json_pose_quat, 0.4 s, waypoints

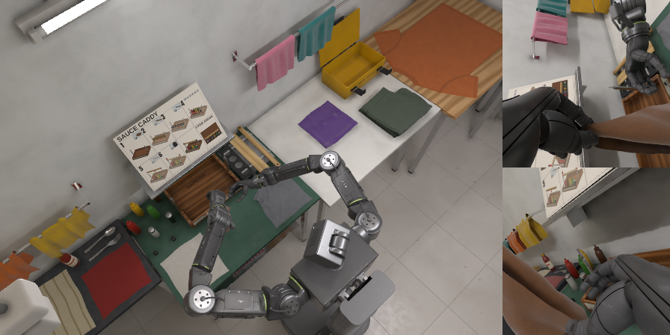R 593 67 243, -25 92 -31, 96 27 2, 36, tips 12 15 104, 18 64 105, 3 64 105, -10 65 102, -23 66 92. L 568 167 413, 58 24 -78, -50 86 -11, 0, tips 14 -38 104, 19 -44 106, 4 -38 105, -10 -38 103, -24 -40 92. Base. Camera -107 329 1821, 43 -23 -87, -63 -77 -10
{"right": {"position": [0.593, 0.067, 0.243], "rotation": [0.465, -0.486, -0.646, -0.362], "gripper": 0.036, "thumb": [0.012, 0.015, 0.104], "index": [0.018, 0.064, 0.105], "middle": [0.003, 0.064, 0.105], "ring": [-0.010, 0.065, 0.102], "little": [-0.023, 0.066, 0.092]}, "left": {"position": [0.568, 0.167, 0.413], "rotation": [0.331, -0.263, 0.906, 0.036], "gripper": 0.000, "thumb": [0.014, -0.038, 0.104], "index": [0.019, -0.044, 0.106], "middle": [0.004, -0.038, 0.105], "ring": [-0.010, -0.038, 0.103], "little": [-0.024, -0.040, 0.092]}, "base": [0.000, 0.000, 0.000]}

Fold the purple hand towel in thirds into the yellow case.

{"right": {"gripper": 0.037, "thumb": [0.013, 0.015, 0.104], "index": [0.018, 0.064, 0.106]}, "left": {"thumb": [0.015, -0.056, 0.096], "index": [0.017, -0.034, 0.101], "middle": [0.004, -0.034, 0.103]}}
